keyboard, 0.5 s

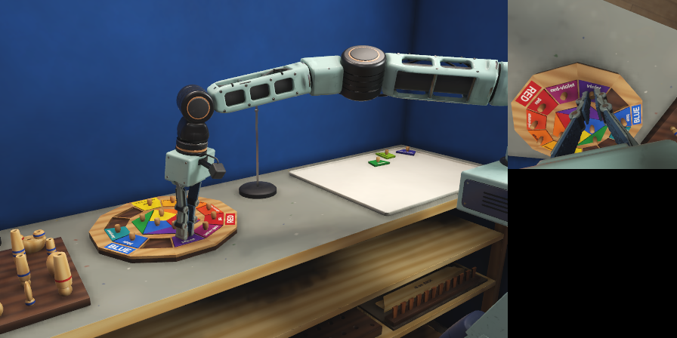R -158 406 865, -14 99 6, -45 -1 -89, 12. Base. Camera 448, 0 30 95, 100 2 0

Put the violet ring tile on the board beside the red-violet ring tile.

> z16
